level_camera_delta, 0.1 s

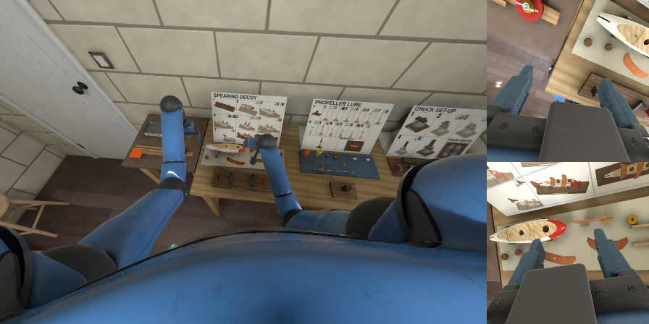R 46 721 506, -21 82 53, 96 27 -3, 72. L -270 653 480, 0 100 0, 99 0 15, 94. Camera 863, 0 87 49, 100 0 0

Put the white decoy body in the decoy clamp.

R462503510503461479500 L500500500
